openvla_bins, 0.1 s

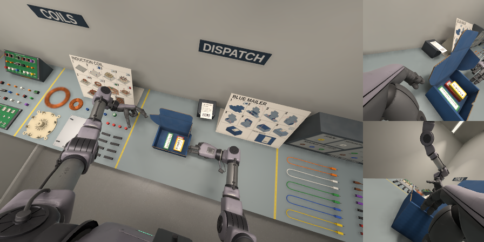R 81 191 854, -56 12 82, -77 -45 -46, 73, tips 15 3 125, 24 91 125, 5 91 125, -11 40 66, -27 38 60. L -264 -1 836, 45 85 27, -69 52 -50, 96, tips 15 12 123, 26 -106 124, 5 -106 126, -11 -40 66, -27 -38 60. Base. Camera 1788, 0 -36 -93

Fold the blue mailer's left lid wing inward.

128 129 131 128 128 128 168 128 128 128 128 128 128 128 128 128 128 128 128 128 128 128 138 127 129 129 128 128 255 128 128 128 128 128 128 128 128 128 128 128 128 128 128 128 128 128 128
